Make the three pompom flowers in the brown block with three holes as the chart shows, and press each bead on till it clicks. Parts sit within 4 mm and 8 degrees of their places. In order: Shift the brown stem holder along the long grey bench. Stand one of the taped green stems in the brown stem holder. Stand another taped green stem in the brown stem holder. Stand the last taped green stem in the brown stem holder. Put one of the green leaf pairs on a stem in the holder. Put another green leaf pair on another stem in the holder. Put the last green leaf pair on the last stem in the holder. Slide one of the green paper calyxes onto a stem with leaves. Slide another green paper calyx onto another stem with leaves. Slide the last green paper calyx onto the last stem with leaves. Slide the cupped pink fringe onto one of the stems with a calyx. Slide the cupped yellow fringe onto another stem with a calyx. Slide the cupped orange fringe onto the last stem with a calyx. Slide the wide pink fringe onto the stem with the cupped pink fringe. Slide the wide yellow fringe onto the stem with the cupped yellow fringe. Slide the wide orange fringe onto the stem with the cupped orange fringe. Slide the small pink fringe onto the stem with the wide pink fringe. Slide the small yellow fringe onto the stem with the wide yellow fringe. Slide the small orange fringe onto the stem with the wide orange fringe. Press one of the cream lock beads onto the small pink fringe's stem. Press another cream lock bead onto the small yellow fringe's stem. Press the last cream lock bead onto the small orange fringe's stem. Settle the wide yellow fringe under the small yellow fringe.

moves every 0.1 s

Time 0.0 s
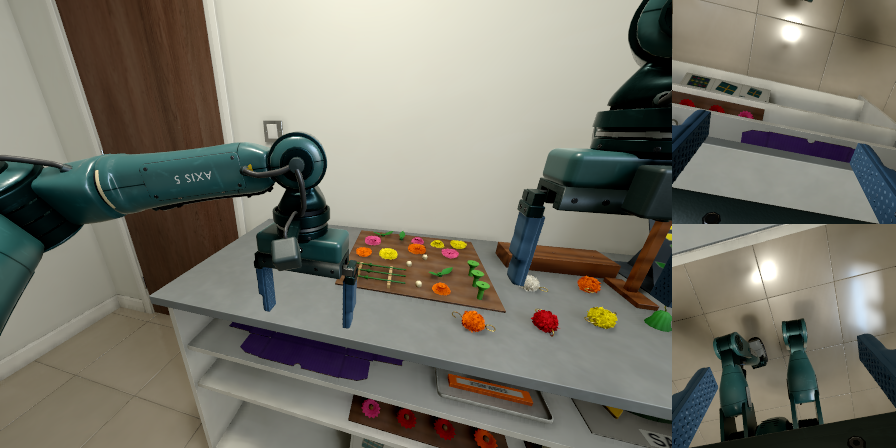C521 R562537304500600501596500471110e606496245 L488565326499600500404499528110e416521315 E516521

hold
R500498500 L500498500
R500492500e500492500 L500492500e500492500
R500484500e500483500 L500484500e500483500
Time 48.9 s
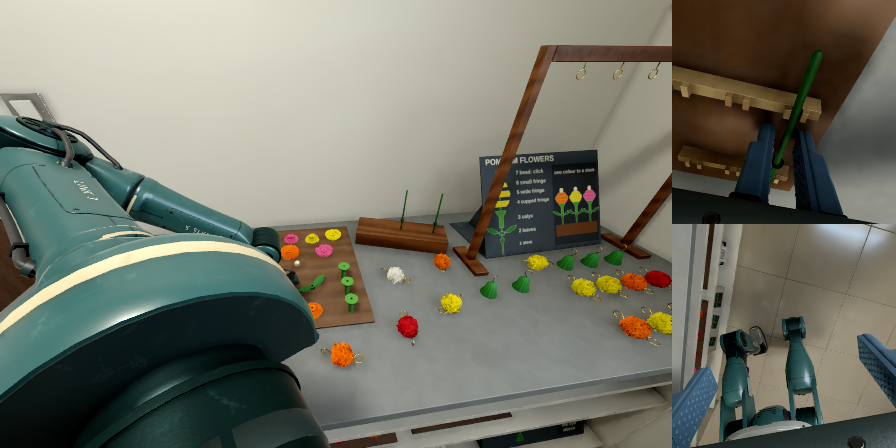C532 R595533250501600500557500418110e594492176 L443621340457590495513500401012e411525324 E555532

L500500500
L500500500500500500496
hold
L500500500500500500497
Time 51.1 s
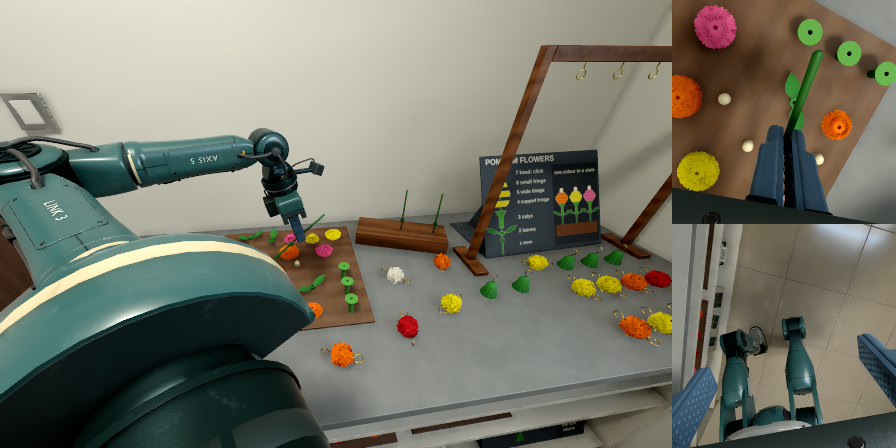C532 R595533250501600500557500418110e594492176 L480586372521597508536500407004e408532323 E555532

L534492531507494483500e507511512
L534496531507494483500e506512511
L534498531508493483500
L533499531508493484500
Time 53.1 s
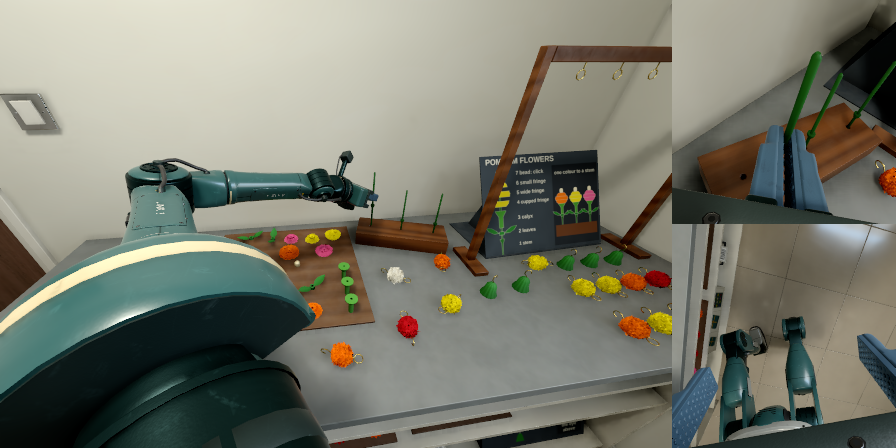C532 R595533250501600500557500418110e594492176 L527584420569543558565500424004e430545345 E555532

L500505524
L500507526
L499510519
L499513508
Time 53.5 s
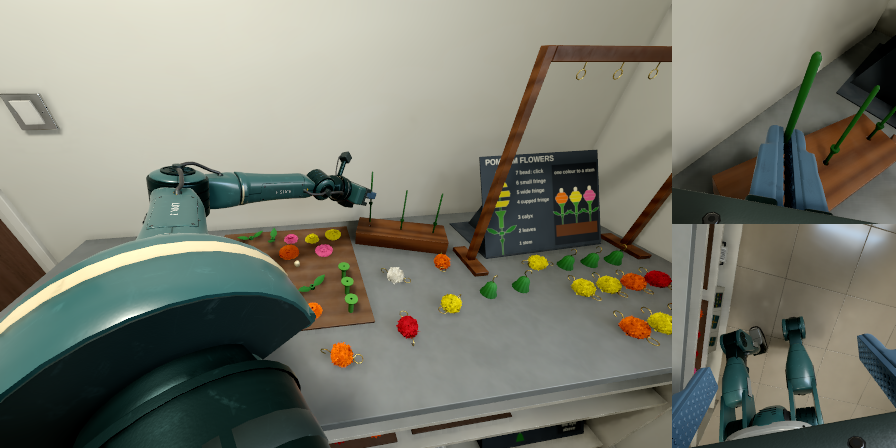C532 R595533250501600500557500418110e594492176 L527588428570542558564500423004e434548347 E555532

L499514502
L499513500
L500516500
L500520500
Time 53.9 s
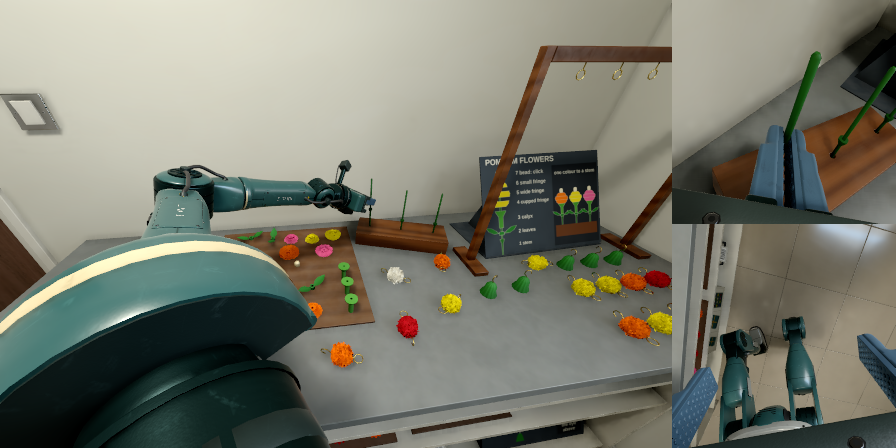C532 R595533250501600500557500418110e594492176 L527594428570542558564500423004e436549348 E555532

L499522501
L499518501
L499511501500500501500
hold
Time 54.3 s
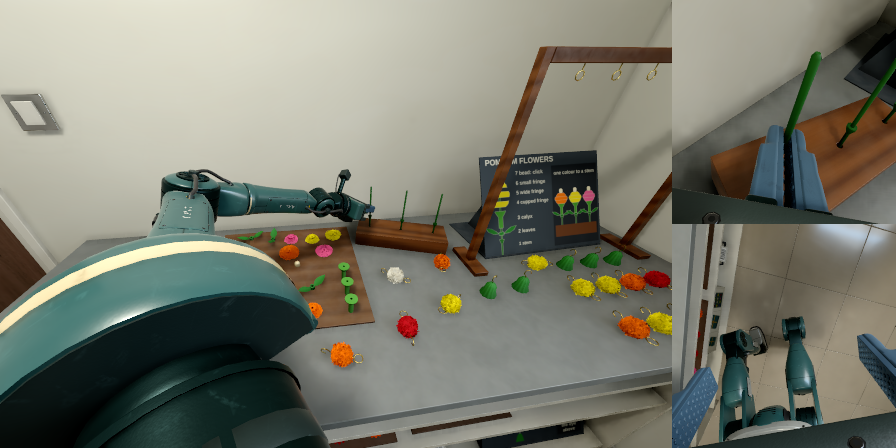C532 R595533250501600501557500418110e594492176 L527599428570541558564500423004e437551349 E555532

hold
hold
L500500500500500500500
hold
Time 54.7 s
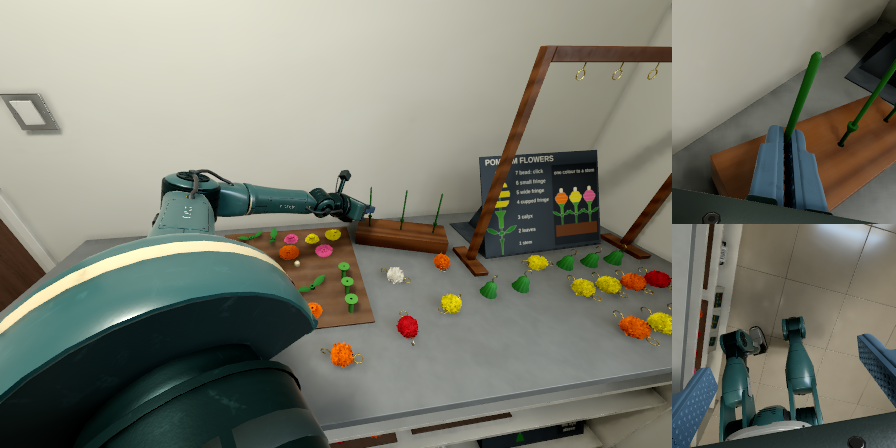C532 R595533250501600500557500418110e594492176 L527599428570541558564500423004e437551349 E555532

hold
hold
L500500501500500500514
hold
hold
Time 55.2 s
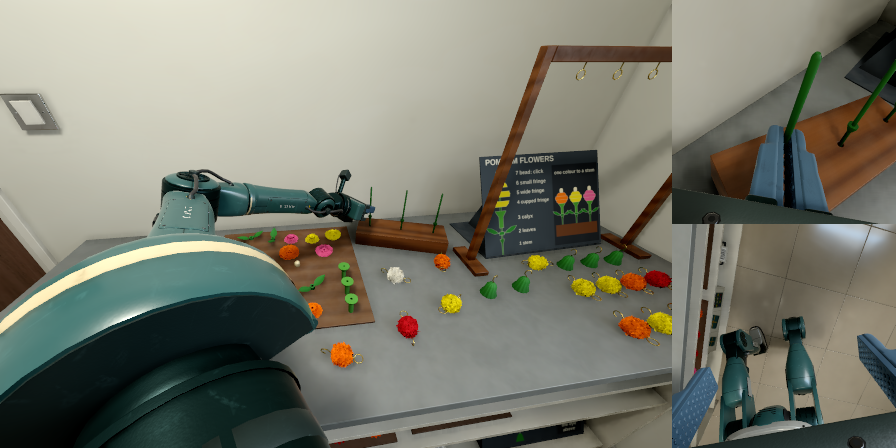C532 R595533250501600500557500418110e594492176 L527599428570541558564500423004e437551349 E555532

hold
hold
hold
L500500500
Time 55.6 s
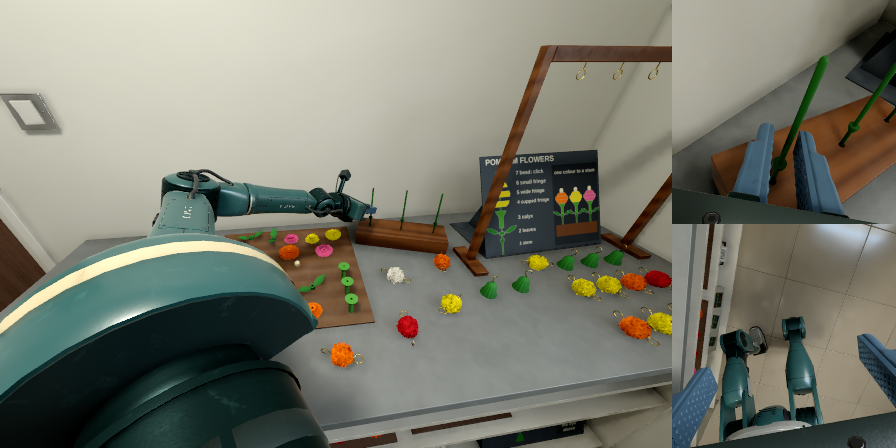C532 R595533250501600500557500418110e594492176 L527599428570541558564500423018e437551349 E555532

hold
hold
L494498496
L487496490499500501503
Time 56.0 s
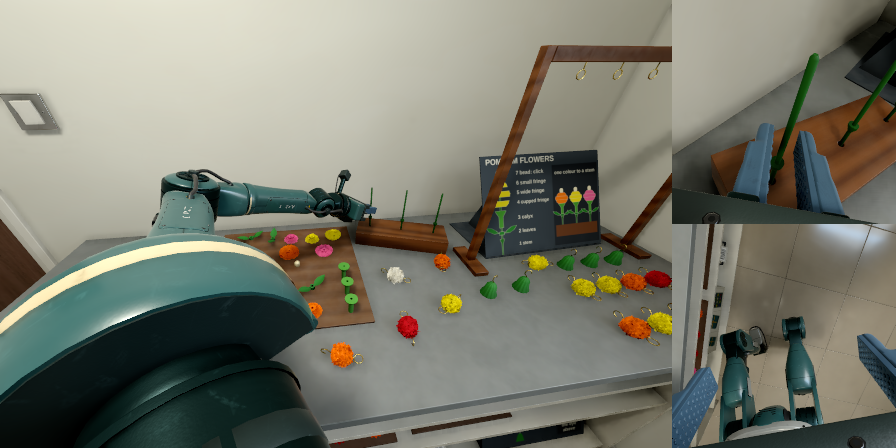C532 R595533250501600500557500418110e594492176 L527599428570541558564500423018e437550348 E555532

L478492480499500502500
L472489470498500503509
L469492462496499505500
L470499456493499507504e470476476
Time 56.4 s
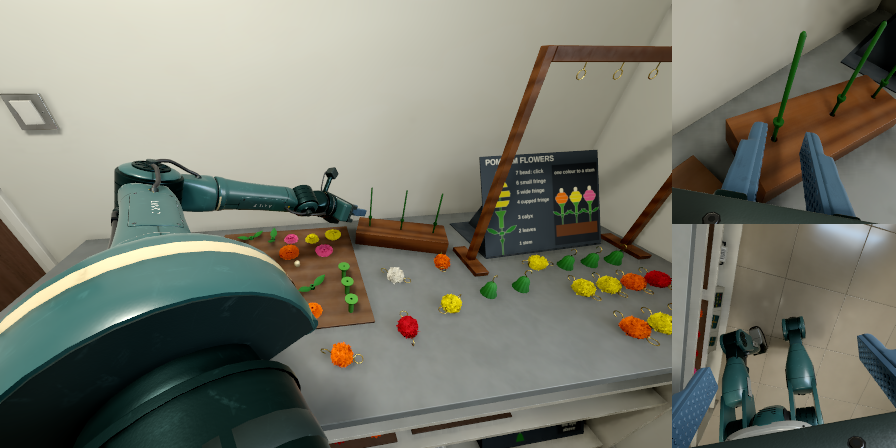C532 R595533250501600500557500418110e594492176 L516595417568546557564500423027e425543341 E555532

L472506454492499509500e475475477
L472511454491499510500e478476477
L472514454491499510500
L472516454491500510500
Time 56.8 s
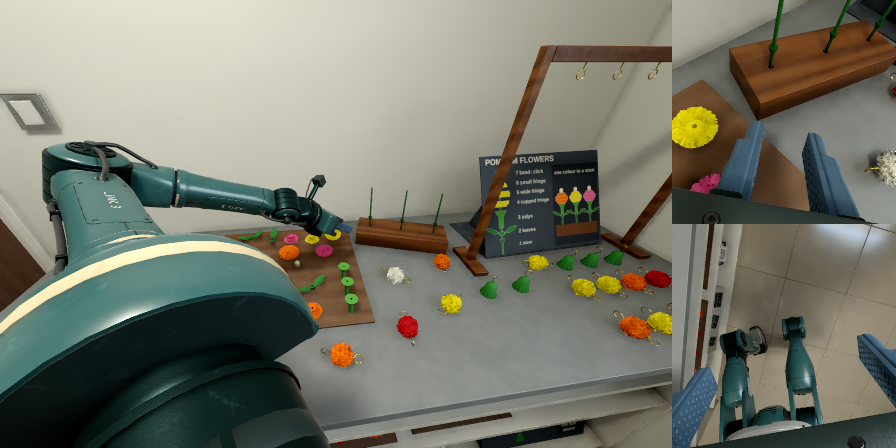C532 R595533250501600500557500418110e594492176 L503598398560561552566500425031e415533331 E555532

L472518455491500510500
L472518455491499510500
L473517456491499510500
L473517456491499509500
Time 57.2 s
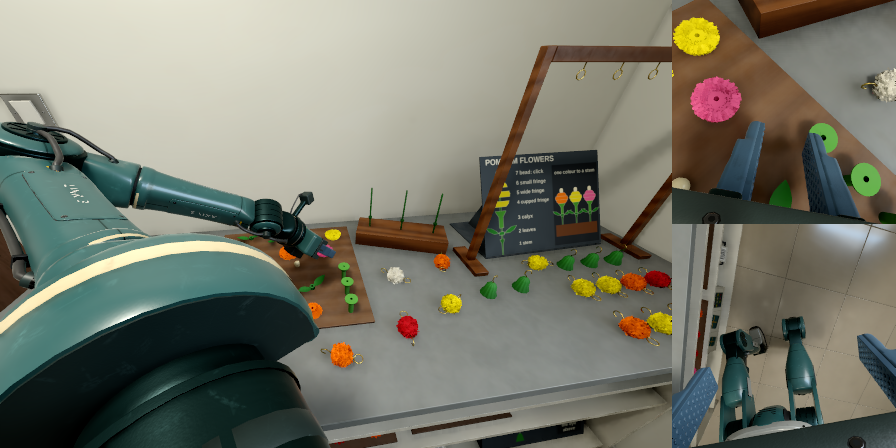C532 R595533250501600500557500418110e594492176 L492605379549575544567500426031e409526322 E555532

L478513465493500507500
L485509476495500505500
L492506487497500503500
hold
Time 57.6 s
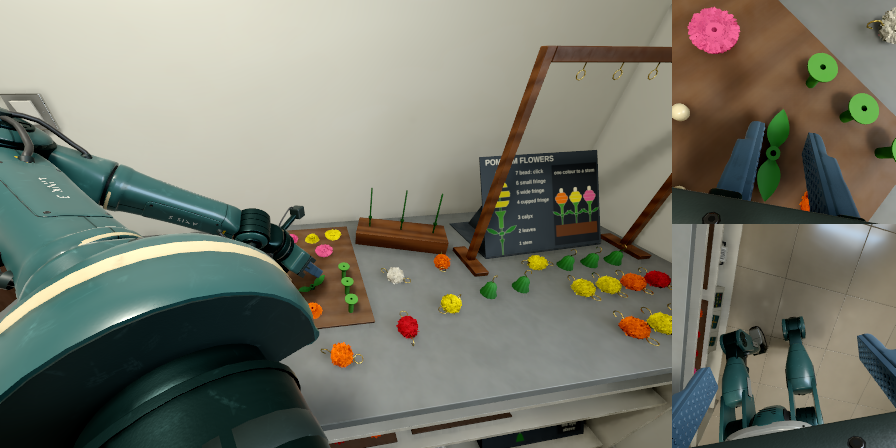C532 R595533250501600500557500418110e594492176 L485609368543581539567500426031e408521317 E555532

hold
hold
L500508500
L500517501500501501500
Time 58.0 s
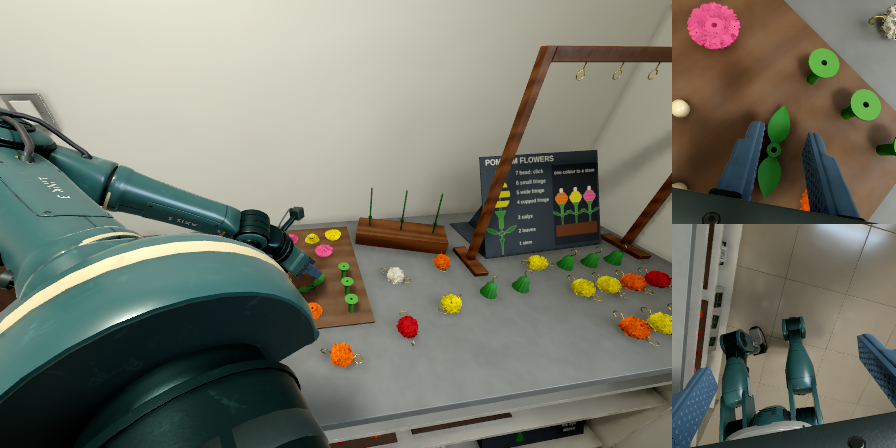C532 R595533250501600500557500418110e594492176 L485611368543582539567500426031e408522318 E555532

L500522501
L499523501
L499520500
L500515500
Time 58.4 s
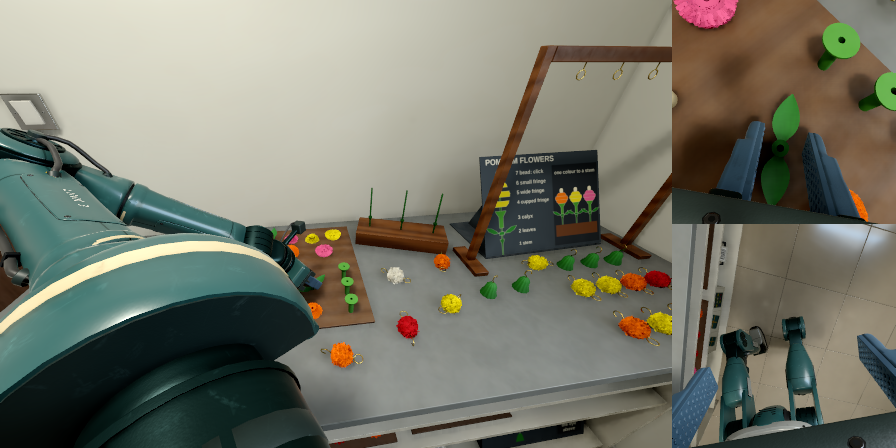C532 R595533250501600500557500418110e594492176 L484620368543582538567500425031e408528322 E555532

L500508500
L500503500
hold
L500500500500500500495
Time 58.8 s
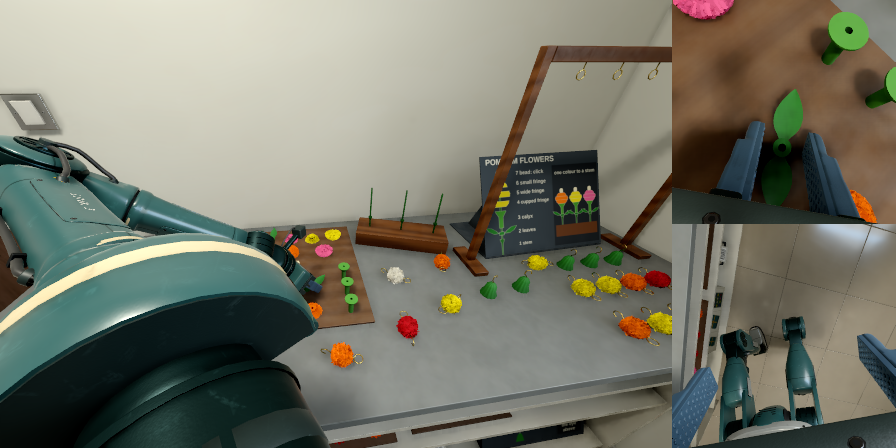C532 R595533250501600500557500418110e594492176 L485622368543582538567500425031e408530322 E555532

hold
L500500500500500500495
hold
L500500500500500500495
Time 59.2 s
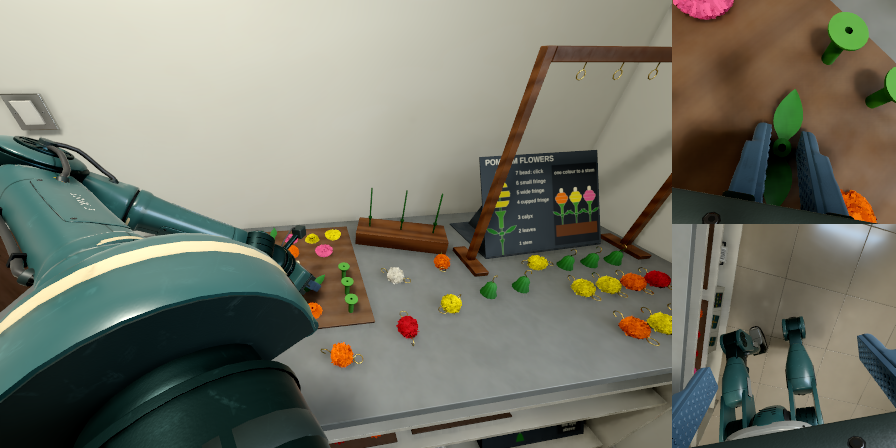C532 R595533250501600500557500418110e594492176 L485622368543582538567500425022e408530322 E555532

hold
L500500500500500500495
hold
L500500500500500500496
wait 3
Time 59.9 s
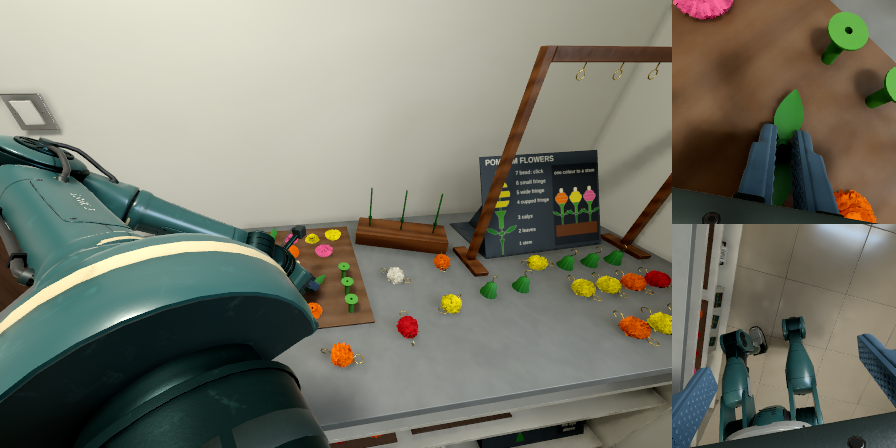C532 R595533250501600500557500418110e594492176 L485622368543582538567500425013e408530322 E555532

L499490500
L501478501
L507466504500499500505
L516460509500497500500
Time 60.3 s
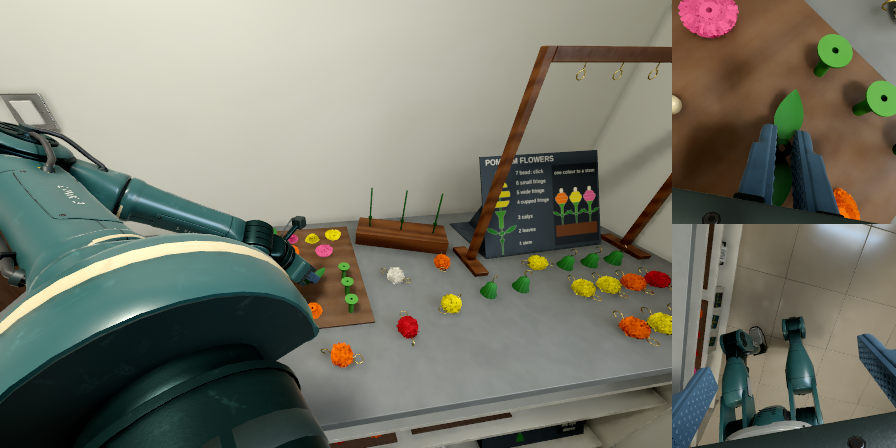C532 R595533250501600500557500418110e594492176 L486614369542582539567500426013e408525320 E555532

L528463515500495500500
L538469519500493500500
L543473522500492500500
L543473523500491500500
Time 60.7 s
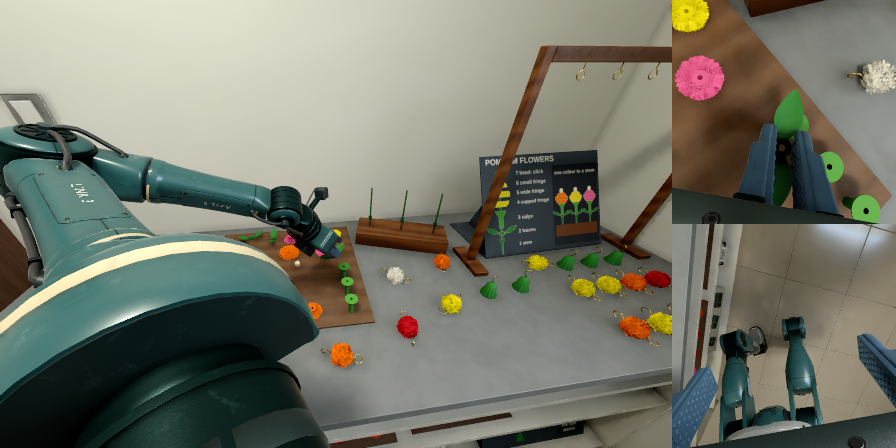C532 R595533250501600500557500418110e594492176 L500600377538582542574500432013e413529328 E555532

L542473522500491500500
L542472522500492500500
L543473522500492500500
L542474522500492500500
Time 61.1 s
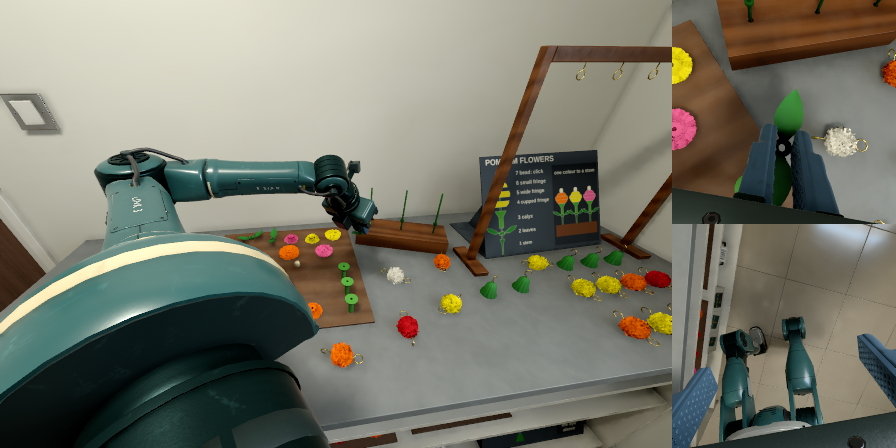C532 R595533250501600500557500418110e594492176 L518588386533582546581500442013e427542343 E555532

L542474523501492500500
L543475523501491500500
L545480523501491500500
L547484524501491500500
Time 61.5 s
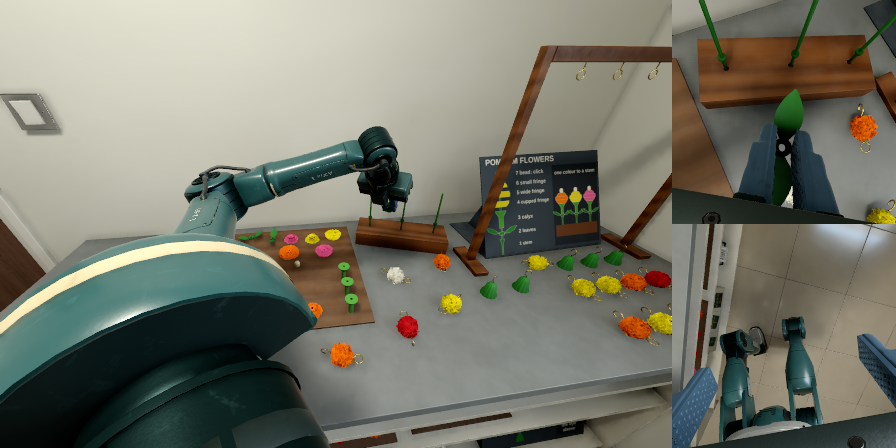C532 R595533250501600500557500418110e594492176 L536578396527582550588500453013e451553353 E555532

L548490525501491500500
L547494525501490500500
L547498525501490500500
L545499523501491500500
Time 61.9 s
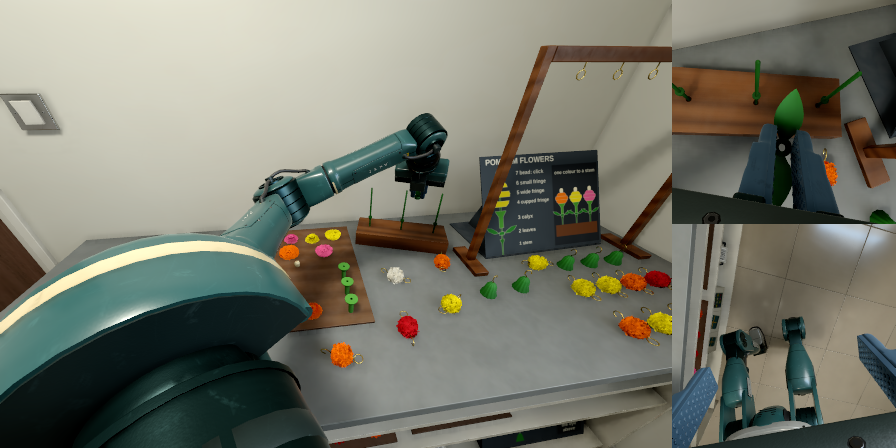C532 R595533250501600500557500418110e594492176 L556575406520583553594500465013e478555355 E555532

L536500519501494500500
L524500513502496500500
L511500508
L503500504501499499500
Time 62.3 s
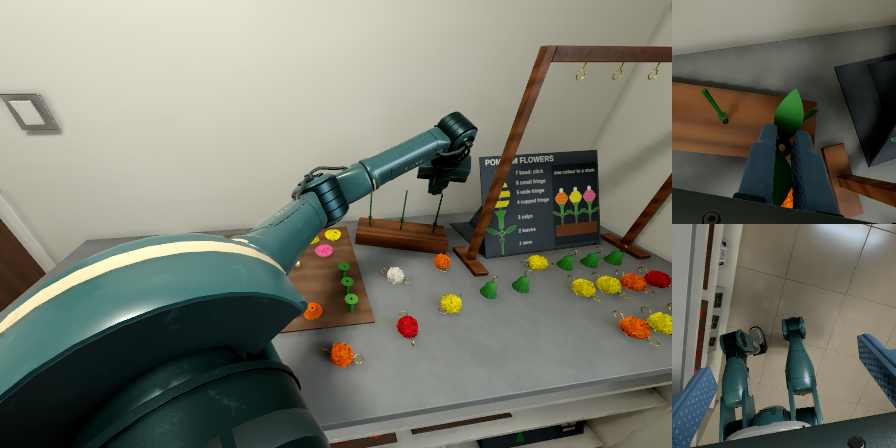C532 R595533250501600500557500418110e594492176 L567575411515582555596501472013e493553353 E555532

hold
hold
hold
hold
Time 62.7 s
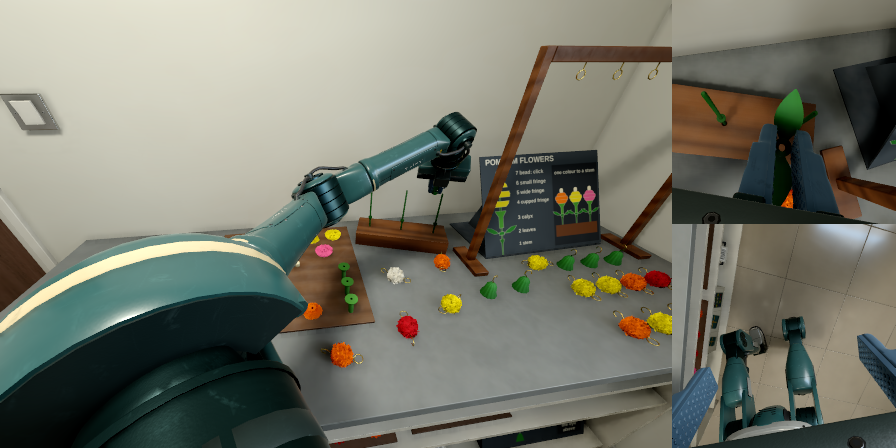C532 R595533250501600500557500418110e594492176 L567575412516582555596500472013e493553353 E555532

L506501505
L513501510
L519501515
L520501516501500500500
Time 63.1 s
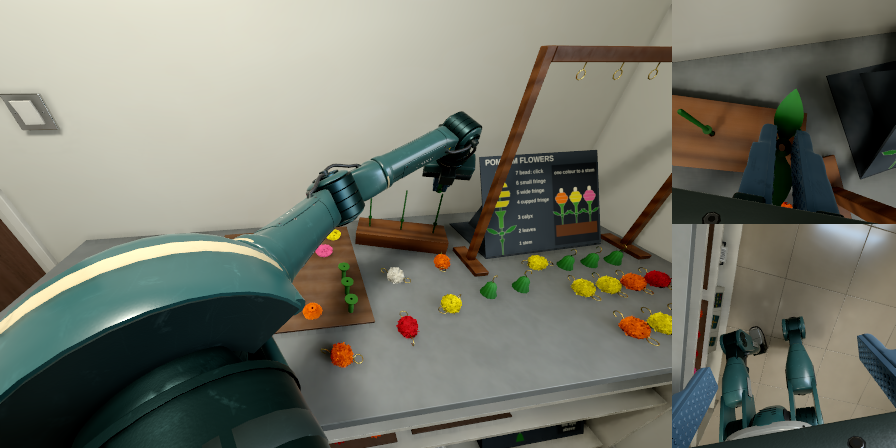C532 R595533250501600500557500418110e594492176 L572576416516582555596500472013e500551351 E555532

L515504512
L509508507
L504510504
L502512501
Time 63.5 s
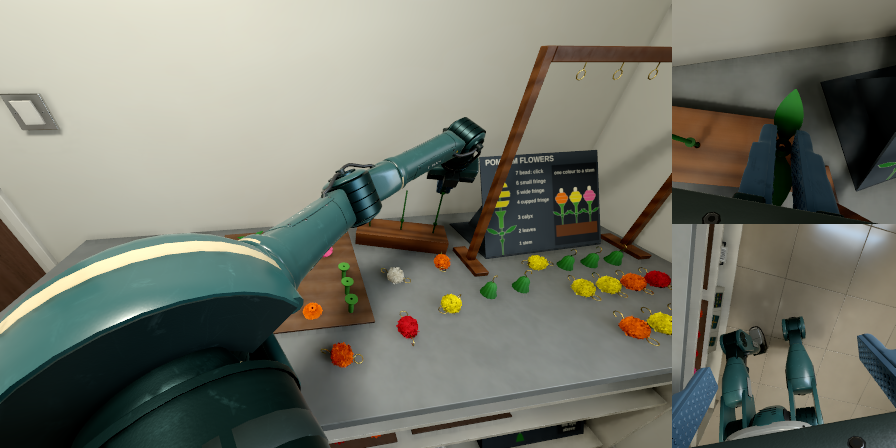C532 R595533250501600500557500418110e594492176 L576579419516582555596500472013e507549348 E555532

L501520500
L500530500
L499543500
L499550499
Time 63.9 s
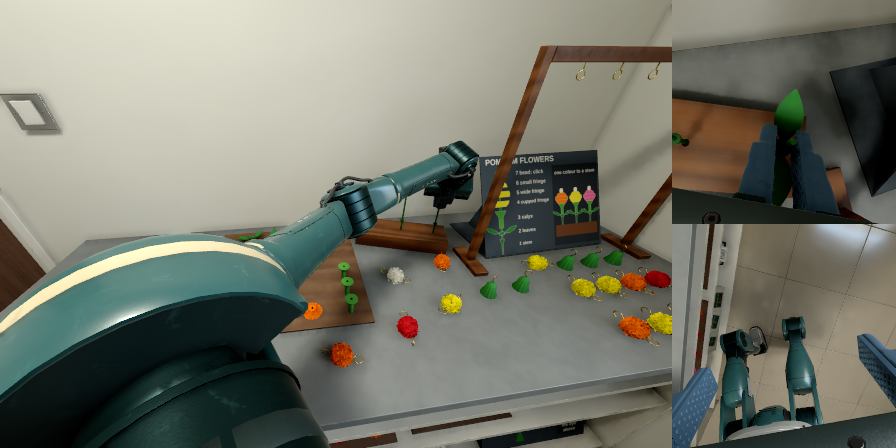C532 R595533250501600500557500418110e594492176 L576593419516582555596500472013e505555348 E555532

L500545499
L500531500
L500515500
L500505499
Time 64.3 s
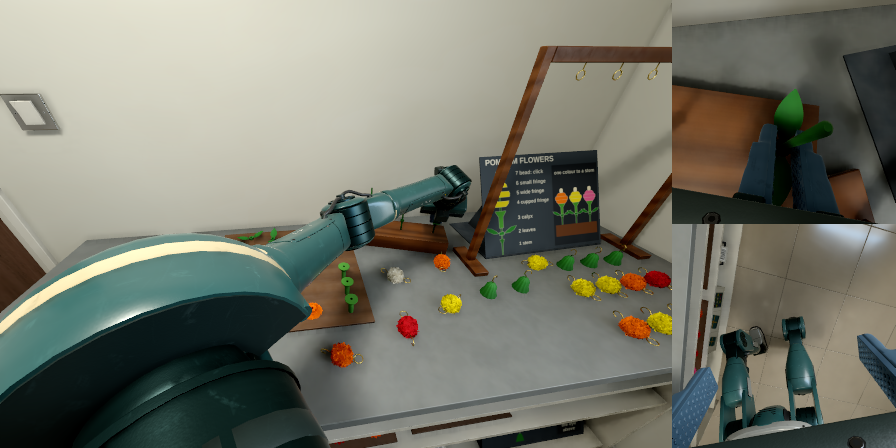C532 R595533250501600501557500418110e594492176 L576604419516581556596500472013e505561347 E555532

hold
hold
L500501500500500500500
hold
hold
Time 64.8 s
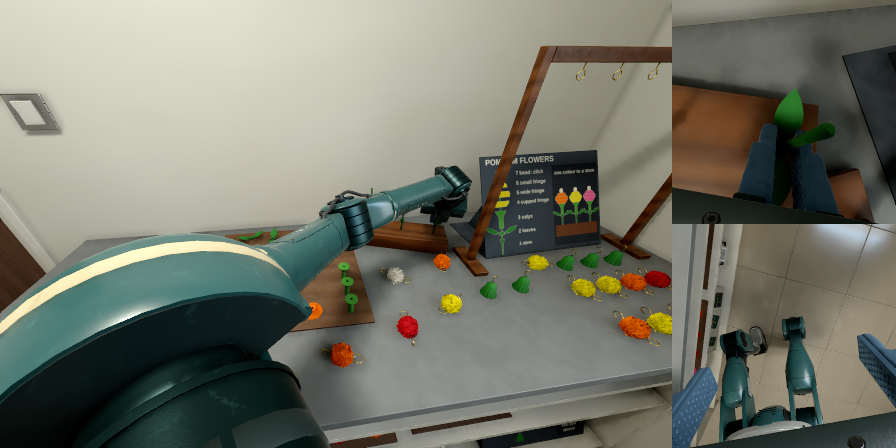C532 R595533250501600500557500418110e594492176 L576604419516581556596500472013e505561347 E555532

hold
L500500500500500500500
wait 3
L500500500500500500513
hold
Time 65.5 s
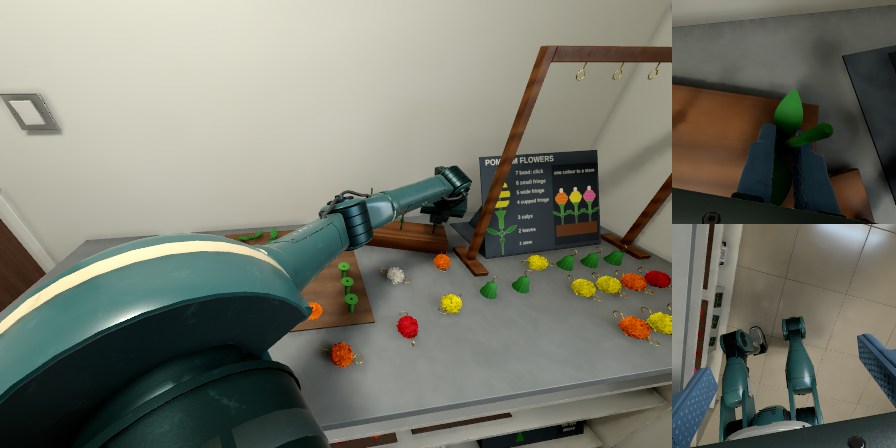C532 R595533250501600500557500418110e594492176 L576604419516581556596500472019e504561347 E555532

hold
hold
hold
L499496497499500501500
L497489491
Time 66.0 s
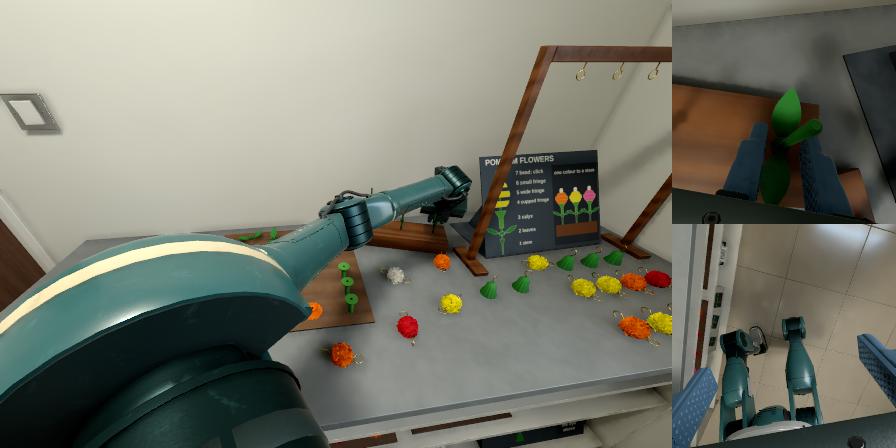C532 R595533250501600500557500418110e594492176 L576603418516581556596500472026e504561347 E555532

L495476483
L492464475
L490457471
L487455470
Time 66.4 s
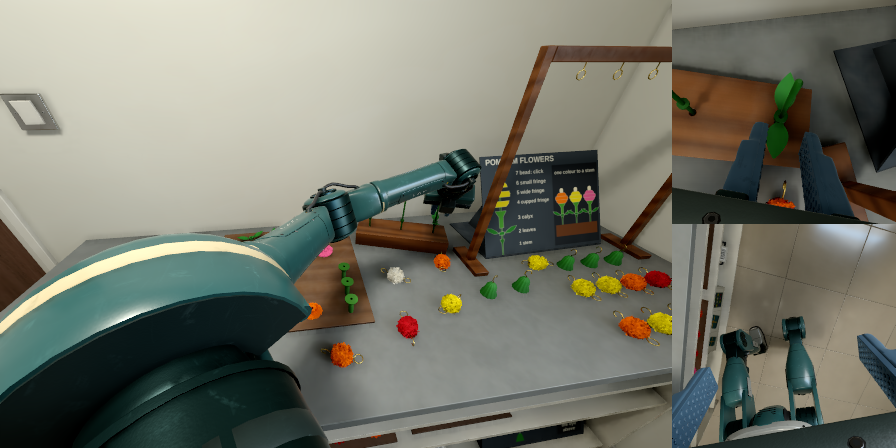C532 R595533250501600500557500418110e594492176 L573590409516581556596500472026e496559351 E555532

L477460476499499500500
L463468485499497500500
L451482496499496500500
L446493505499496501503
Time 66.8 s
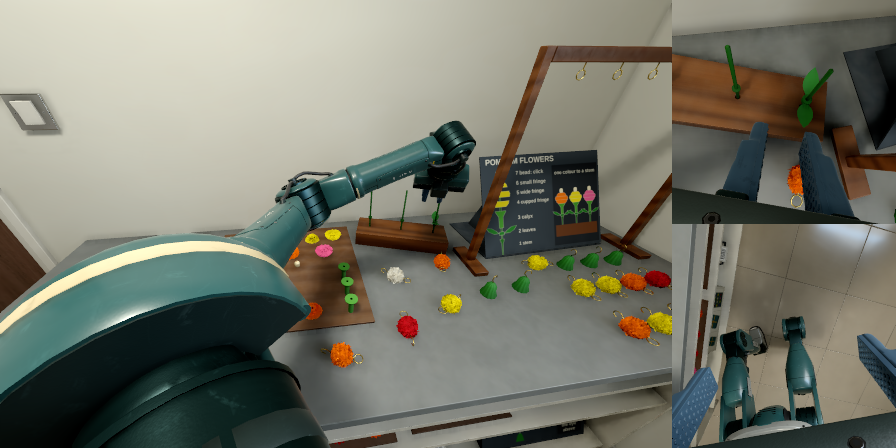C532 R595533250500600500557500418110e594492176 L559576402514581556597500475026e482556355 E555532

L444499509499496501500
L442500511499495500500
L442500511500495500500
L444500510500496500500
